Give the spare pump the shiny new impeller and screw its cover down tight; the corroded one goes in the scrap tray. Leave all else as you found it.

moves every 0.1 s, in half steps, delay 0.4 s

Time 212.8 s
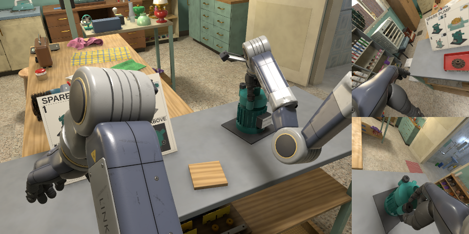C532 R564618475501600500519500598017t515524624i516569625m506545563r490543556l478541551e575611387 L459583326500600500589500455096t515512623i521394624m504394625r487393622l472396602e496578253

R503502500499390501500t500499500m500500506r500499506l501499504
R501502501499390501500m500499503r500500505
R503504500499390501500m500500502l500500502
R506504500500394500500t501503501i500495500m500500502r500501503l500500503
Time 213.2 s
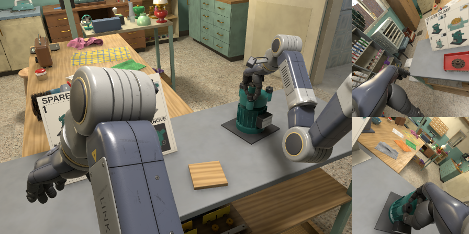C532 R564618475501600500450500586017t515524624i515570625m506544568r490540559l478539553e580612391 L459583326500600500589500455096t515512623i521394624m504394625r487393622l472396602e496578253

R504500501500418500500t501510501i500494500
R503498500500444500500t501507500i500494499r500500501e531482546
R501498499500456500500t500501500i500496500e563494538
R501500499499458501500t500507497i501493498r500500499e579494536
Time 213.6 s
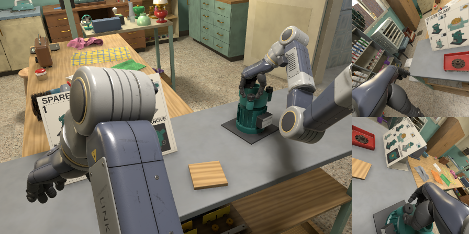C532 R564620475501600501401500512017t515524624i515569626m507543573r490540565l478539558e583605410 L459583326500600500589500455096t515512623i521394624m504394625r487393622l472396602e496578253

R503502497499460501500t500514496i502487496m500500497r500500497l501500497e570488537
R503502497500472500500t500519494i502483494e543488525
Rm500500497r500500497
R503500497500534500500i503483495m500500497r500500497l501500498e514518480
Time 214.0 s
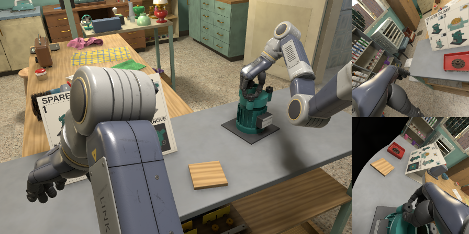C532 R564619475500600501403500474012t516527625i515565626m507543574r490540566l478539559e594602419 L459583326500600500589500455096t515512623i521394624m504394625r487393622l472396602e496578253

R501500499499582501500t499512497i502487497m500500497r500500497l501500498
R501500499499606501500t500509498i502490498m500500497r500500497l500500498
R501500499500612500500t502511497i502488496m500500497r500500497l500500498
R501500499500612500500t503513496i502486495m500500497l500500498
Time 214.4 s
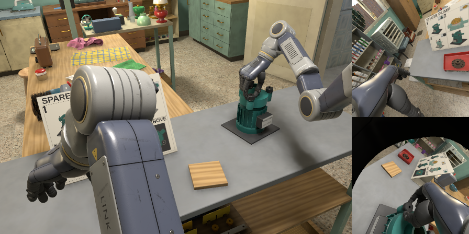C532 R564620475500600501404501472009t515529624i515564625m507543571r490540562l479539556e601602420 L459583326500600500589499455096t515512623i521394624m504394625r487393622l472396602e496578253

R501500499501612501500t503515496i502484495m500500497r500501497l500501498
R501500499501612501500t504517495i502484495m500500497
R503500497500612500500l500501499
R500500497500612500500m500501498r499501499l500501499
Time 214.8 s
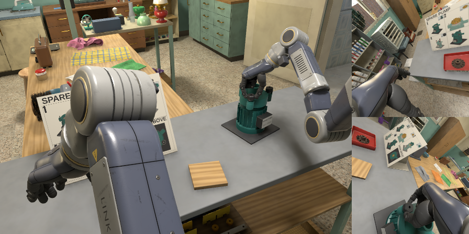C532 R564620475500600499413501549010t513529624i516564625m507543567r490540559l479539554e600612405 L459583326500600500589500455096t515512623i521394624m504394625r487393622l472396602e496578253

R500500497500612500500
R501500499500612500500
R501500499501614499500r500502499l500501499
R500500497501614499500
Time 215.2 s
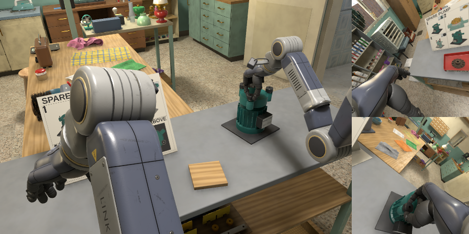C532 R564620475500600499478501597010t514529624i516564625m507544564r490541557l479541552e597616395 L459583326500600500589500455096t515512623i521394624m504394625r487393622l472396602e496578253

R500500497500612500500
R501498499500600500500
R501498501500586500500e418452519
R503498500500576500500t504514496i502486495e400444498
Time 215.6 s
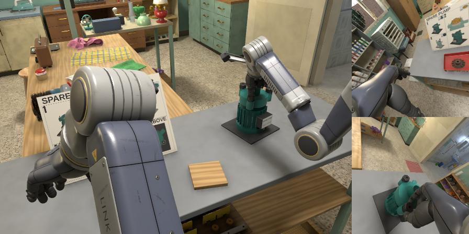C532 R565620475500600500557500582010t514529624i516564625m507544563r490543556l478542551e587612400 L459583326500600500589500455096t515512623i521394624m504394625r487393622l472396602e496578253

R500498497499548499500t502507499i500495499e423456490
R498500496499514499500t501500500i500501500
R500498497500466500500t500498500i500502500e504516476
R501496499500420500500t500497500i500502500
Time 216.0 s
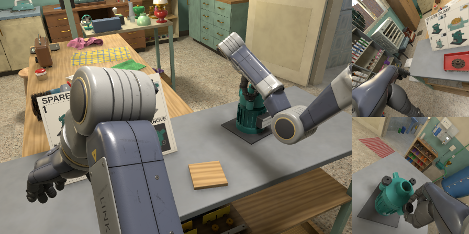C532 R565620475500600501596500529010t513528624i516564625m507544563r490543556l478542551e570602404 L459583326500600500589500455096t515512623i521394624m504394625r487393622l472396602e496578253

R501496499500396500500t500496500i501502500
R501494499500390500500
R503494497501390499500
R503494500503390500500i500501500m500500502r500499502l500499501
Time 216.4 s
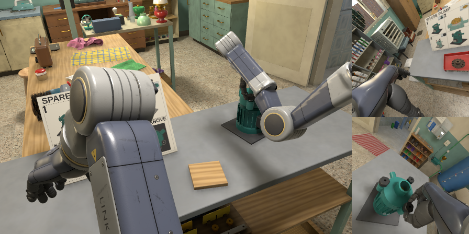C532 R564620475500600500591500540013t514527624i515567626m507544563r490543556l478542551e567601401 L459583326500600500589499455096t515512623i521394624m504394625r487393622l472396602e496578253

R503496500500392500500i499501500m500499506r500498504l500498504
R503498500500392500500r500499504l500499503
R503500500500390500500t501500500m500500506l501498503
R504500498500390500500m499500505r500498504l501499504
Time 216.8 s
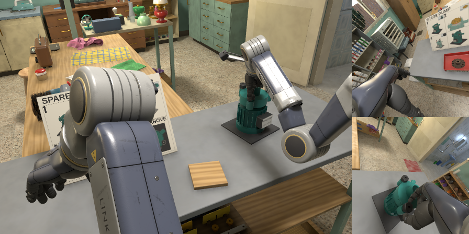C532 R564619475500600500522500597017t514524624i516569626m507544563r490543556l478542551e583613391 L459583326500600500589500455096t515512623i521394624m504394625r487393622l472396602e496578253

R503502500499390501500m499500505l501499504
R504502501499390501500m500500502r500498504
R504504501499390501500m500500502r500500502l500500502
R503504500499392501500t500502500i499497500r500501503l500500502
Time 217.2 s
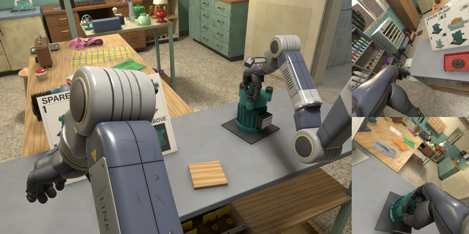C532 R564618475501600500444501583017t515524624i515570626m507544571r490541561l478539555e588614395 L459583326500600500589500455096t515512623i521394624m504394625r487393622l472396602e496578253

R503502500499410501500t500505500i500495500
R504500498500432500500i500494500
R501498499500444500500t500501500i500494500e531476543
R500498497500448500500t500501500i500496499e560480544
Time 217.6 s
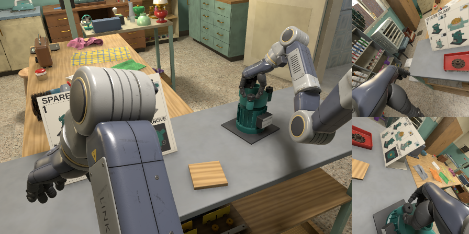C532 R564620475500600500401500515017t515524624i515570626m506543574r490540565l478539559e589607410 L459583326500600500589500455096t515512623i521394624m504394625r487393622l472396602e496578253

R504500498500464500500t500509498i501492498m500500499r500500498l501500499e553484531
R504502498t501516496i502487496m500500497r500500497l501500497
Rt501517495i503483494
Rt500517495i503481494m500500497r500500497
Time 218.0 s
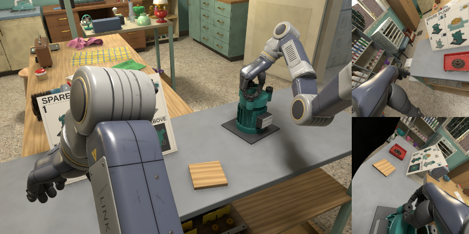C532 R564619475500600501405500469013t515526625i515565626m506543574r490540566l478539560e597602420 L459583326500600500589500455096t515512623i521394624m504394625r487393622l472396602e496578253

Rm500500497r500500497l501500497
R501500499500532500500i503482494m500500497
R501500499500574500500t501517495m500500497r500500497
R501500499500600500500m500500497r500500497l500500498
R501500499500610500500
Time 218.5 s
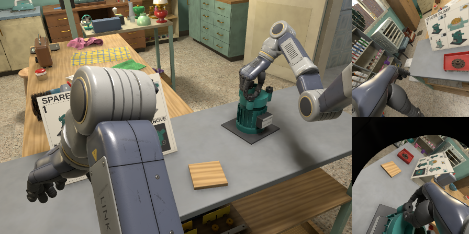C532 R564620475500600500407500463010t515529624i515564625m506543571r490540563l479539557e600601422 L459583326500600500589500455096t515512623i521394624m504394625r487393622l472396602e496578253

R501500499501612501500t503517495m500500497r500501497l500501498
R501500499501612501500
R501500499501612501500
R501500499500612500500t504517495m500501498r499501499l500501499
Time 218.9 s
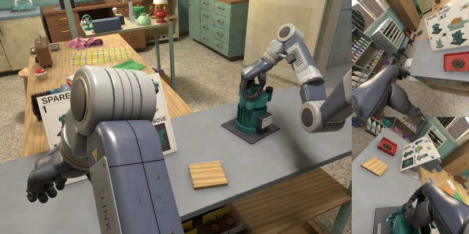C532 R564620475501600500402501518010t514529624i515564625m506544567r490540559l479539554e598610409 L459583326500600500589500455096t515512623i521394624m504394625r487393622l472396602e496578253

R501500499500612500500
R501500499501612501500
R500498497501612501500r500502499l500501499
R500498497500612500500
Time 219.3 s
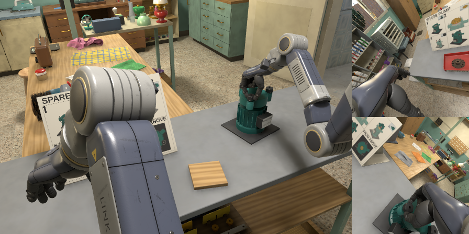C532 R564620475500600500447500585010t514529624i515564625m507544565r491541557l479540552e596615395 L459583326500600500589500455096t515512623i521394624m504394625r487393622l472396602e496578253

R500500497500612500500
R500498497500612500500e439462547
R501498499499604499500
R501498501499590499500e421450524
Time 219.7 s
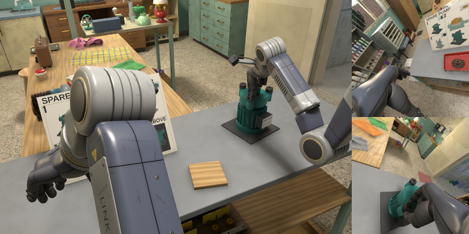C532 R565620475499600500528500596010t514529624i515564625m507545563r490542556l478542551e589613396 L459583326500600500589500455096t515512623i521394624m504394625r487393622l472396602e496578253

R500498500500578500500t503514496i502486496e402442501
R498498496500548500500t502506499i501495499e428456492
R498498496500510500500t501500500i500501500
R501498499500460500500t500498500i500502500
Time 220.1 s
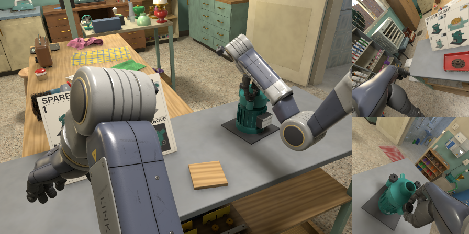C532 R565620475500600500588500548010t514528624i515564625m507545563r490543556l478542551e575605404 L459583326500600500589500455096t515512623i521394624m504394625r487393622l472396602e496578253

R501496499500416500500t500496500i500502500
R501494499501394499500t499496500i500503500
R501494499501390499500
R501494499500390500500t500499500
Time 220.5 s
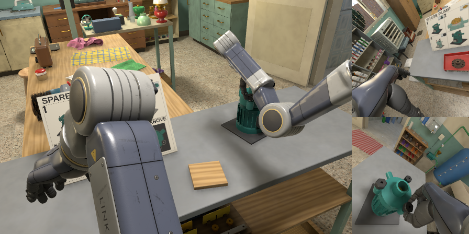C532 R564620475500600500596500527012t515528624i515566626m507545563r490543556l478542551e568602401 L459583326500600500589500455096t515512623i521394624m504394625r487393622l472396602e496578253

R501494499500390500500m500499505r500499502l500499501
R503496500500392500500m500498507r500498506l501498505
R503498500500392500500m500499507
R504500501501390501500m500500502l500499503
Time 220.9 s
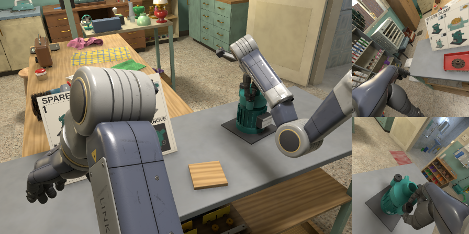C532 R564619475500600500550500587018t514524624i515569626m507545563r490543556l478542551e581612393 L459583326500600500589500455096t515512623i521394624m504394625r487393622l472396602e496578253

R504500501501390501500m500500502r500500502l500500502
R503502500500392500500m500500502r500500502
R503504500499390501500l500500502
R503504500499390501500m500500502r500500502
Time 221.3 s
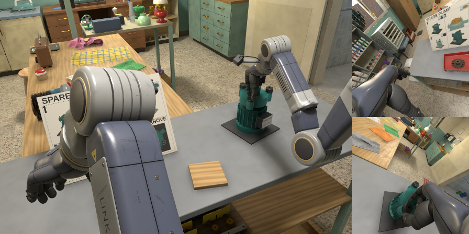C532 R564618475501600500470501595017t514524624i515570626m507543570r490541561l479540555e588614393 L459583326500600500589500455096t515512623i521394624m504394625r487393622l472396602e496578253

R504502501500392500500t501503500i500495499m500501503r500499503l500499503e499458579
R504500501500412500500t501505500i500493499
R501498499499434501500i500494500
R500498497500444500500t500499500i500501500e536478543
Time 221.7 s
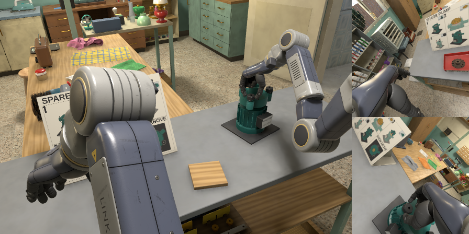C532 R564619475500600501410500543017t514524624i515570626m507543572r490541563l478540557e590609406 L459583326500600500589500455096t515512623i521394624m504394625r487393622l472396602e496578253

R501500499500448500500t500505499i501495499m500500499r500500499e566480544
R504502498499464499500t500513497i502489497m500500497r500500497l501501498e554484533
R504502498t501517495i502484495
R503500497500534500500m500500497r500500497l501501497
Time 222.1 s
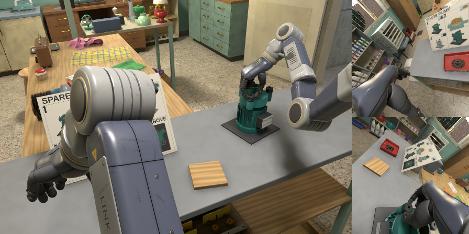C532 R564620475500600500401500488013t515527624i515566625m507544574r490540566l478539559e590604416 L459583326500600500589500455096t515512623i521394624m504394625r487393622l472396602e496578253

R500500497501582501500t501516495i503483494m500500497r500500497
R500500497500606503500t501515496m500500497l501500498
R503500497499610501500t501516496m500500497r500500497l500500498
R501500499500612500500t503516495i502484495m500500497l500500498
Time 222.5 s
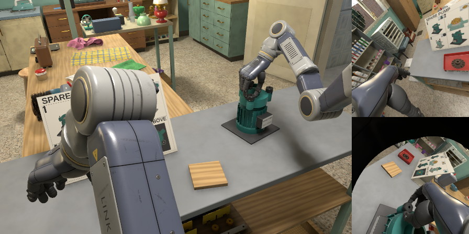C532 R564620475501600500406501465010t516529624i515565625m507544572r490540563l479540558e600602420 L459583326500600500589500455096t515512623i521394624m504394625r487393622l472396602e496578253

R501500499500612500500
R503500497501612501500m500500497r500501497l500501498
R501500499501612501500t505516496m500500497l500501498
R501500499500612500500
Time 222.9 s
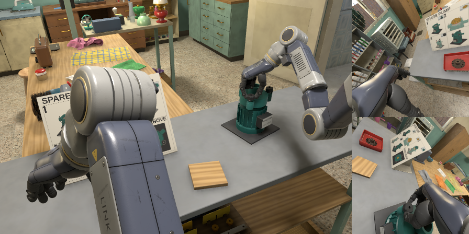C532 R564620475500600500408500540010t513529624i516564625m507544568r490540560l479540555e598612404 L459583326500600500589500455096t515512623i521394624m504394625r487393622l472396602e496578253

R501500499500612500500m500501498r499501499l500501498
R500500497500612500500
R500500497500612500500
R501500499500612500500t505515496i502484495r500501499e444470541
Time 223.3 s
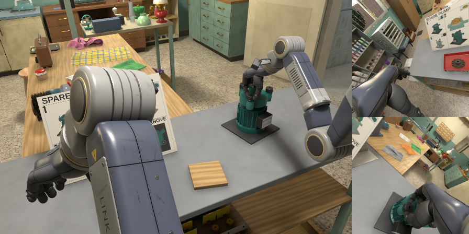C532 R564620475500600500468500595010t514529624i516564625m507544565r490541557l478541553e596616394 L459583326500600500589500455096t515512623i521394624m504394625r487393622l472396602e496578253

R501500499499612499500
R500498500500600497500
R500498500501586499500e421452519
R500498500500576500500t503514497i501486496r500501500e404444499
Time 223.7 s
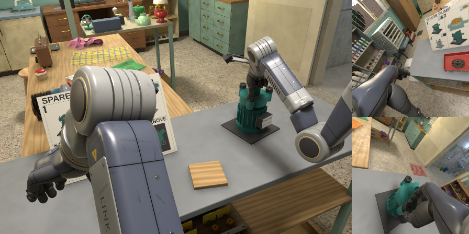C532 R565620475499600500548501587010t514529624i516564625m507545563r490542557l478542551e586612399 L459583326500600500589500455096t515512623i521394624m504394625r487393622l472396602e496578253

R499500499499548501500t501506499i500495499e425454492
R499500499499514499500t501500500i500501500r500499500
R501498499499464499500t500498500i501502500r500499500
R501498499500418500500t501496500i501502500
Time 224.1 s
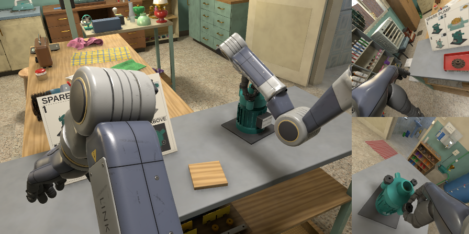C532 R565620475500600501594500535011t515528624i516564625m507545563r490542556l478542551e570602404 L459583326500600500589500455096t515512623i521394624m504394625r487393622l472396602e496578253

R501496499500396500500i501502500
R501494496500392500500
R503494497500390500500t500499500m500500501
R501494499503390500500i499500500m500499505r500498503l500499501
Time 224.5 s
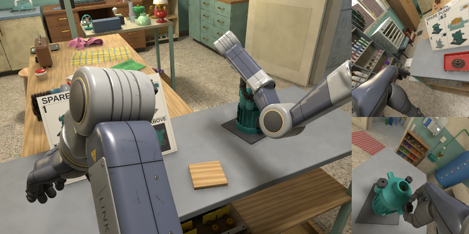C532 R564620475500600500591500541014t516527624i516567626m507545563r490542556l478542551e571604399 L459583326500600500589499455096t515512623i521394624m504394625r487393622l472396602e496578253

R503496500503390500500i499500500
R503498500500392500500r500499502l500499501
R503498500500392500500m500500503r500500502l500500501
R503500500500390500500t499499500m499500504r500500502l501499505
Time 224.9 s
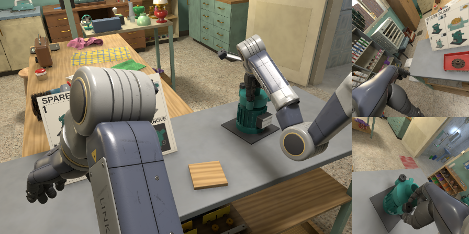C532 R564619475500600499533500595017t516525624i516569626m507545564r490542556l478542551e583613392 L459583326500600500589500455096t515512623i521394624m504394625r487393622l472396602e496578253

R504502501499390501500i500501500m499500502r500501504
R504504501499390501500m500500502r500500504l501499503
R503504500499390501500m500500502r500500504l500500502e497466575
R503502500500392500500t500503500i500497500m500500504r500500504l500499503
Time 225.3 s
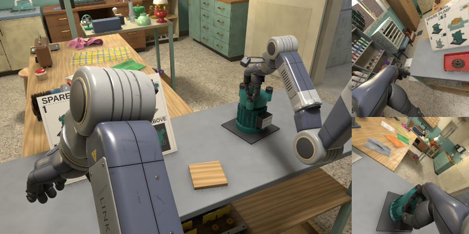C532 R564618475501600500453500588017t516525624i515569626m507544569r490540559l478541552e589614395 L459583326500600500589500455096t515512623i521394624m504394625r487393622l472396602e496578253

R503500500500410500500t500505500i500495500
R504500498500432500500t500505500i500494500
R501500499500444500500t500505500i500494500e532478545
R500500500500448500500t500501500i500498500e562480545
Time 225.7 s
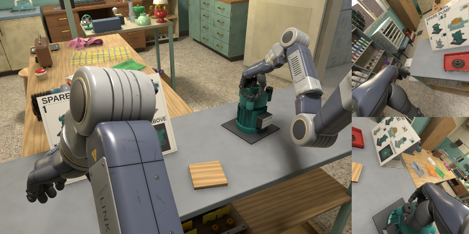C532 R564619475500600500403500525018t515524624i515570626m506544572r490540564l479540557e589607410 L459583326500600500589500455096t515512623i521394624m504394625r487393622l472396602e496578253

R504502498500464500500t500508498i501493498m500500499r500500499l500501499e552484533
R504502498499486501500t500514496i502487496m500500497r500500497l501501498
Rt500517495i502482494l501501497
R501500499500500500500m500500497r500500497
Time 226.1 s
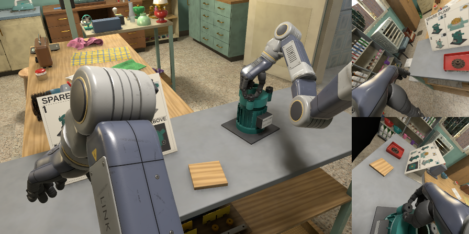C532 R564619475500600501402500479013t516527625i515565626m506544574r490540566l478539559e593603418 L459583326500600500589500455096t515512623i521394624m504394625r487393622l472396602e496578253

Rt500517495i503481494m500500497r500500497l501500498
R501498499500502500500m500500497r500500497l500500498
R501500499500532500500m500500497r500500497l500500498
R501500499500574500500
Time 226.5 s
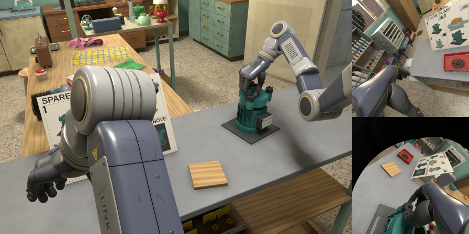C532 R564620475500600500407500463010t516529624i515565626m506544572r490541564l479540557e600601422 L459583326500600500589500455096t515512623i521394624m504394625r487393622l472396602e496578253

R503500497500600500500t501517495i503482494m500500497r500500497l500501498
R501500499500610500500
R501500499500612500500
R501500499501610501500t504517495m500500497r499501498l500501498
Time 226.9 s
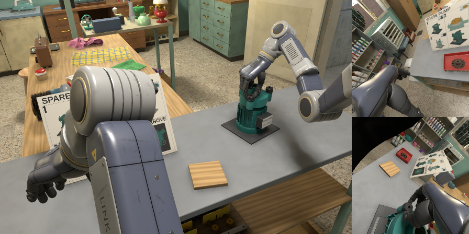C532 R564620475500600500402500479010t515529624i515564626m506544569r490540560l479540555e599605417 L459583326500600500589499455096t515512623i521394624m504394625r487393622l472396602e496578253

R501500499501610501500
R501500499500610500500
R501500499500610500500t505517495m500501498r500501499
R500500497500612500500
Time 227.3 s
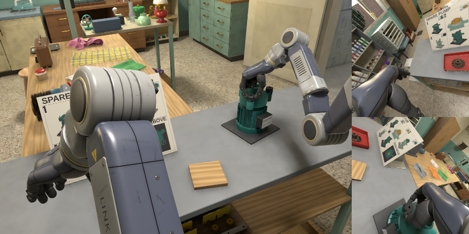C532 R564620475500600500418501557010t513529624i516564626m506544566r491540558l479541553e598614401 L459583326500600500589499455096t515512623i521394624m504394625r487393622l472396602e496578253

R500500497500612500500
R500500497500610500500
R500498497499610499500e444470541
R499500499499612499500
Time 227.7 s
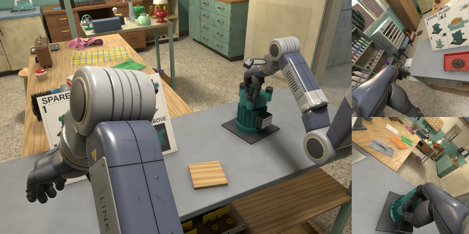C532 R565620475500600500487500599010t514529624i516564626m506545563r490542556l478542551e594615394 L459583326500600500589500455096t515512623i521394624m504394625r487393622l472396602e496578253

R500498500499602499500
R500498500500590500500e421450524
R500498500499578501500t503514496i501486495r500501500e404442505
R499498499497548500500t502506499i500495499e425454495
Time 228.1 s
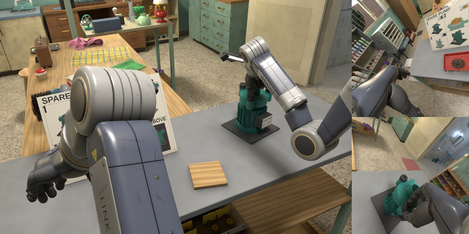C532 R565620475499600500564500577010t515529624i516564626m506545562r490542556l478542551e583610401 L459583326500600500589500455096t515512623i521394624m504394625r487393622l472396602e496578253

R497498497499510499500t501500500i500501500r500499500
R500498497499458499500t501498500i501502500r500499500
R501496499497414500500t501497500i501503500
R500494497500394500500t500496500i501503500
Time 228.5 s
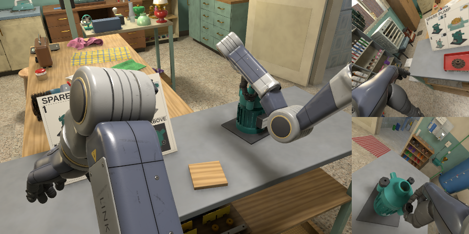C532 R565620475499600501597500524011t514528624i515564625m507545562r490542556l478542551e567600403 L459583326500600500589500455096t515512623i521394624m504394625r487393622l472396602e496578253

R500494497500392500500
R503496497500392500500i500502500m500499502r500500501l500499501
R503496500500390500500i499501500m500499506r500499502l500499504
R503496500500390500500m500500507r500499506l500499503
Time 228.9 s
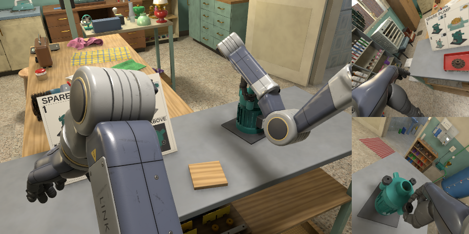C532 R564619475500600500580500560015t515526624i516568626m507545562r490541556l478542551e574608396 L459583326500600500589499455096t515512623i521394624m504394625r487393622l472396602e496578253

R503498500500390500500m500500506r500499504l501498503
R503500500500390500500m500500506r500500503l501499504
R503502500501392501500m500499504r500500502l501499504
R503502500499392501500m500499503r500500502
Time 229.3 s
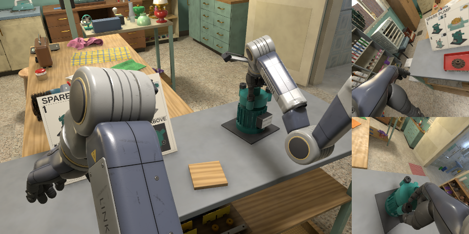C532 R564619475500600500521500598018t515524624i516570626m507544564r490541557l478541552e583613392 L459583326500600500589500455096t515512623i521394624m504394625r487393622l472396602e496578253

R503502500499390501500m500500502r500500502l500500502
R504504501499390501500r500500502
R504504501499392501500t501504500i500495500r500500503l500500501
R503500500499410501500t501505500i500494500
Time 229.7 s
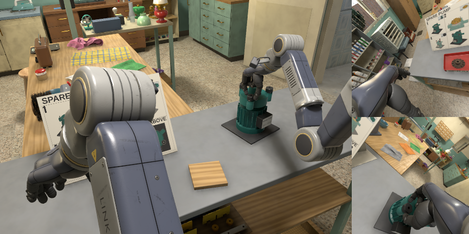C532 R564619475501600501435500576018t515524624i515570626m507544573r490540562l479539558e589613399 L459583326500600500589500455096t515512623i521394624m504394625r487393622l472396602e496578253

R503500497500434500500t501505500i500493500
R501500499500444500500t500501500e529476542
R501500499500448500500t500506499i501492498m500500499r500500499e559478545
R504500498499464499500t500513496i502488495m500500497r500500497l500500497e552484533
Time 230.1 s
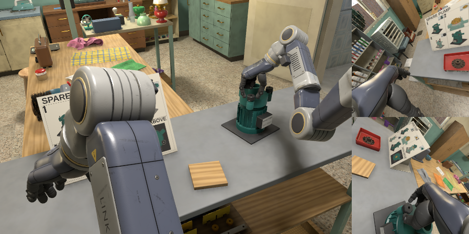C532 R564619475500600501400500505016t515525624i515568626m507544574r490540565l479539559e591605414 L459583326500600500589500455096t515512623i521394624m504394625r487393622l472396602e496578253

Rt500518495i502483494l501500497
R503500497499534501500m500500497r500500497
R500498497501582501500i503481494m500500497r500500497l501501497
R501498499501606501500t501516495i503482494m500500497
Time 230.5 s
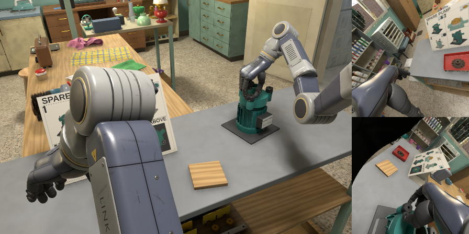C532 R564620475500600501406500465012t516527625i515564626m507544574r490540566l479539559e600601422 L459583326500600500589500455096t515512623i521394624m504394625r487393622l472396602e496578253

R501500499499610501500m500500497r500500497
R501500499500610500500m500500497r500500497l500500498
R501498499500612500500
R501498499501612501500t503517495m500500497r500501497l500500498
